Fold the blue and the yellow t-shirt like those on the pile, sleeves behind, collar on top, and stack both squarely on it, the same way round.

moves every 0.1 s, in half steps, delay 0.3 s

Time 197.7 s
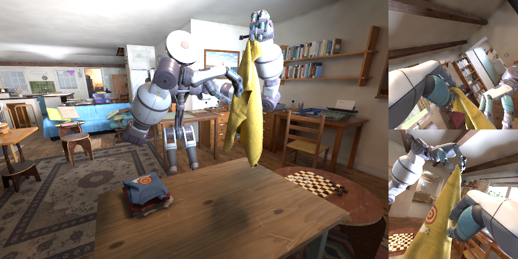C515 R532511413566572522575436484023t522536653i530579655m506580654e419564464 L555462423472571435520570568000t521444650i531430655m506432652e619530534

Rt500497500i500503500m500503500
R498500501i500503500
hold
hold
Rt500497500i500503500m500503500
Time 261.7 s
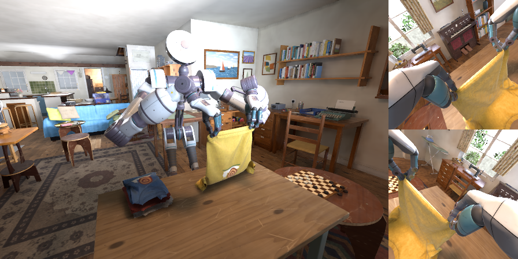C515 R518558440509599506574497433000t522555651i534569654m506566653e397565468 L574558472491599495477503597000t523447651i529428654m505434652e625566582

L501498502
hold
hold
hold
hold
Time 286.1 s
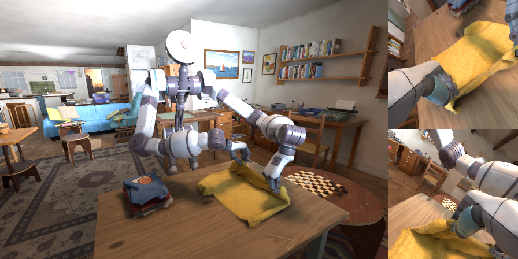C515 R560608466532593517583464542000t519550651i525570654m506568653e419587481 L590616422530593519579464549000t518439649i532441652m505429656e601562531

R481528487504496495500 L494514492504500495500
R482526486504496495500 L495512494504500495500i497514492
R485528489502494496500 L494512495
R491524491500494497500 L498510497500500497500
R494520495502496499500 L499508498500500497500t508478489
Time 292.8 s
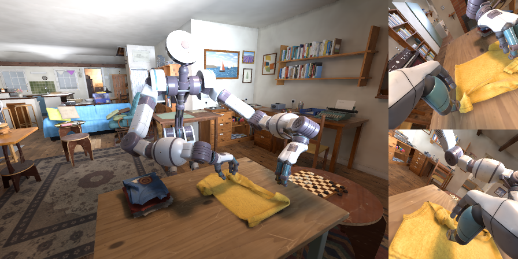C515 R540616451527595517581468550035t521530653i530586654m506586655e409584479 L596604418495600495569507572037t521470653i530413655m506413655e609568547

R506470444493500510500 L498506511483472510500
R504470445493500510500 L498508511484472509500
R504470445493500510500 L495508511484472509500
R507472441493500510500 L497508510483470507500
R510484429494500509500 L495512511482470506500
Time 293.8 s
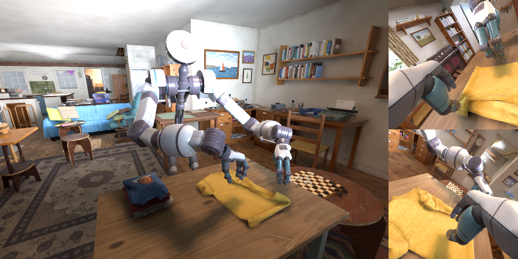C515 R543604417509599507584489553035t521530653i530586654m506586655e433560463 L595608423493592461519540590037t521470653i530413655m506413655e606591580

R512504435493500507500 L493514507487480499500
R509500459 L497508502492486499500
R506502471495500504500 L497504502494490499500
R503502470 L494504502496492501500
R504500472497500502500 L496504501496492501500
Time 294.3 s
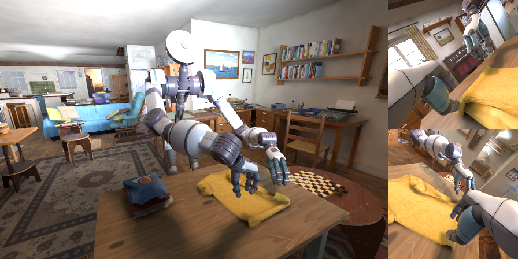C515 R546605397503600504585495553035t521530653i530586654m506586655e452546461 L594611424502585448499552585037t521470653i530413655m506413655e593603586

R506500471497500502500 L498506501494490499500
R505500479 L498510501494492499500
R503498490498500504500e553456516 L499518496
Re522482506 L500526490
L499530486
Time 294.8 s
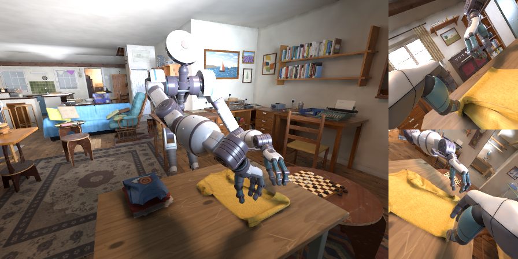C515 R548605389502600502585498553035t521530653i530586654m506586655e473532464 L593613425507582444491557582037t521470653i530413655m506413655e581610588

L499526486
L500514493
hold
hold
hold
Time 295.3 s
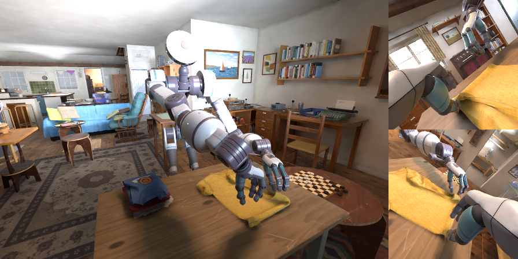C515 R548605388500600501585500553035t521530653i530586654m506586655e476529464 L593619422507582443491557581037t521470653i530413655m506413655e580611586

hold
Re470514490 L501506494
Re470514490 L500510490
Re488506497 L498510487
Re498498501 L501506487
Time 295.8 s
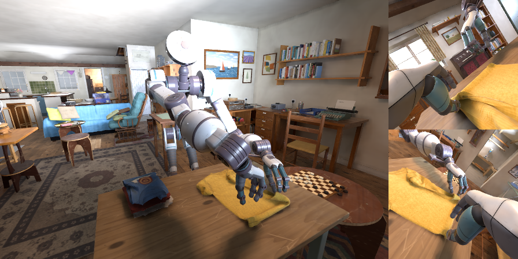C515 R548605388500600501585500553035t521530653i530586654m506586655e474530463 L593619422507582443491557581037t521470653i530413655m506413655e580612586

Re500500503 L503508488
Re500500503 L507504485
Re498498501 L509500481
Re500500503 L509502481
Re500500503 L509502481
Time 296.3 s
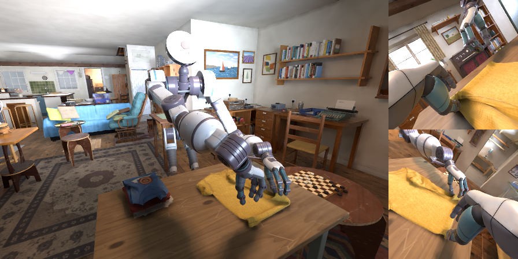C515 R548605388500600501585500553035t521530653i530586654m506586655e472531463 L593622419507582443491557582037t521470653i530413655m506413655e579611582

Re500500503 L509500481
Re498500501
Re498500501
Re498500501
Re500500503
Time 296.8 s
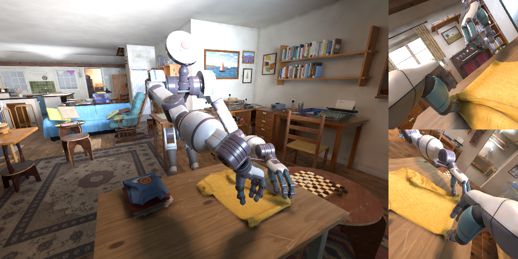C515 R548605388500600501585500553035t521530653i530586654m506586655e472531463 L596622414507582443491557581037t521470653i530413655m506413655e581610578

Re500500503
Re500500503
Re498500501
Re498500501
Re498498501
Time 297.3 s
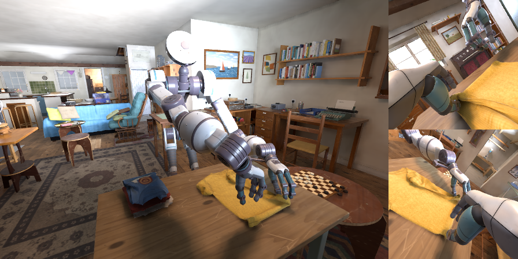C515 R548605388500600501585500553035t521530653i530586654m506586655e472531463 L596622414507582443491557581037t521470653i530413655m506413655e581610578

Re498498501
Re500500503
Re500500503
Re500500503
Re498500501
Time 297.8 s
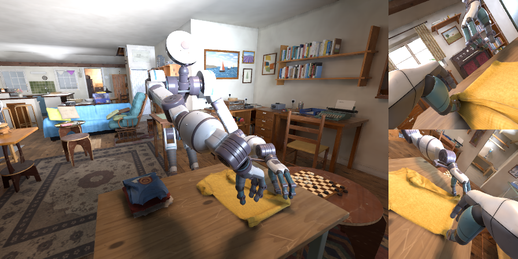C515 R548605388500600501585500553035t521530653i530586654m506586655e472531463 L596622414507582443491557581037t521470653i530413655m506413655e581610578

Re498500501
Re500500503
R500500500 L500500500503500500500
L503500498511498502500
L505500494518498501500
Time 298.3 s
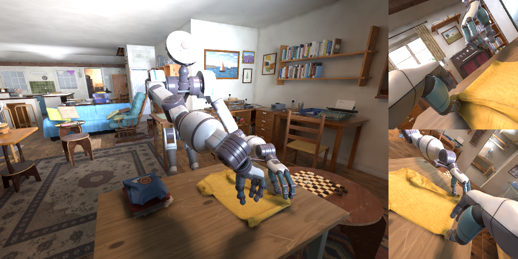C515 R548605388500600501585500553035t521530653i530586654m506586655e472531463 L596622414507582443491557581037t521470653i530413655m506413655e581610578

L507498490522500504500
L507500490525500504500
L507498490526500501500
L507500493526500501500
L507500493525500504500
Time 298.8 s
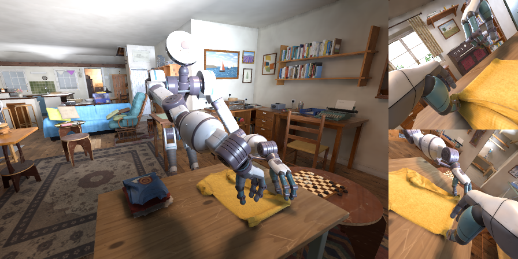C515 R548605388500600501585500553035t521530653i530586654m506586655e473531463 L597622413506588453489547587037t521470653i530413655m506413655e583607573

L507500493522500504500
L505498494516500501500
hold
hold
hold
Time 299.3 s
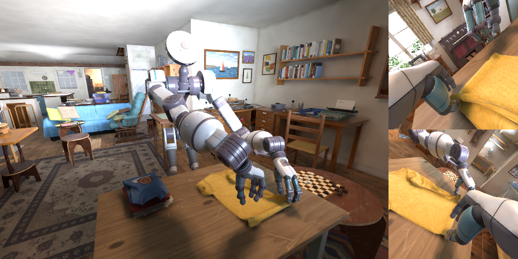C515 R548605388500600501585500553035t521530653i530586654m506586655e473531463 L598623411503597475488525596037t521470653i530413655m506413655e587600561

Lt500498500i500502500m500502500
L501502502t500496500
L501502502503500500500t500497500i500501500m500501500
L503502500t500491498i499504499m500502499
Lt500499500i500501500m500502500
L501502502503500500500t500497500i500504500m500505500
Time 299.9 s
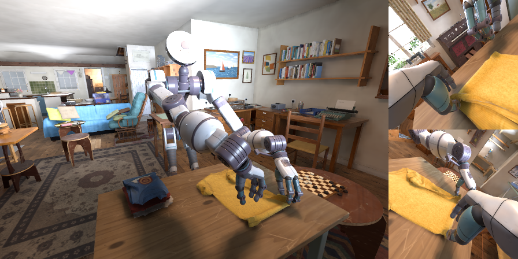C515 R548605388500600501585500553035t521530653i530586654m506586655e473531463 L598623412503597477488523596033t521468653i530415655m506415655e587600561

Lt500499501i500503501
Lt500497500i500504500m500505500
L500502500502500499500t500497500i500505500m500504500
L501502502503500500500t500492498i500506498m500503499
Lt500499500i500501500m500501500
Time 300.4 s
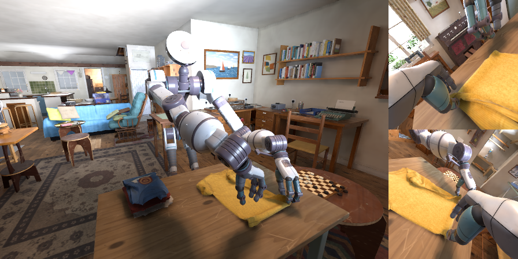C515 R548605388500600501585500553035t521530653i530586654m506586655e473531463 L599623412503598479488521597024t522463653i530419655m506420655e588599560

L503500500t500498500i500503500m500504500
L501502502503500500500t500499501
L501502502t500497500i500504500m500505500
Lt500496500i500504500m500504500
L501502502503500500500t500494498i500504499m500502499
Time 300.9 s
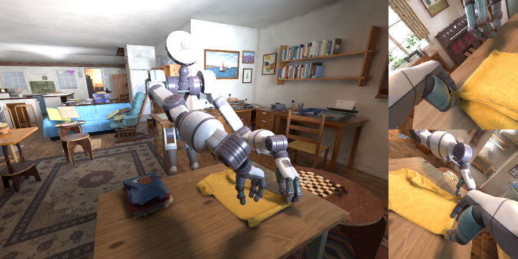C515 R548605388500600501585500553035t521530653i530586654m506586655e473531463 L599623412503598480488520597016t522459653i530423654m506423654e588599560

Lt502481494i499512496m500506497
Lt503470487i499519492m501510495
L501502502502500499500t504470486i499520491m501510495
Lt504471487
Lm500507497
